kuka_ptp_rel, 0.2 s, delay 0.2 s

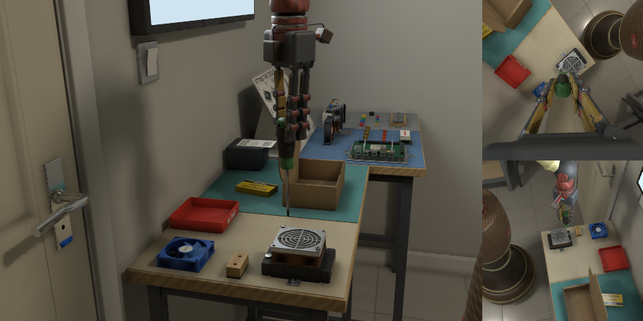R joints 5 4 26 98 0 51 -73, 546 -45 277, 1 0 -100, -93 38 -1, 31. Torso joints 253. Camera 104 754 506, 54 -78 -30, -83 -56 -3

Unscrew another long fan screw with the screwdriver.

PTP_REL {A1 0.20, A2 -0.24, A3 0.07, A4 0.13, A5 0.13, A6 -0.24, A7 22.50}
GRIP(19.4)
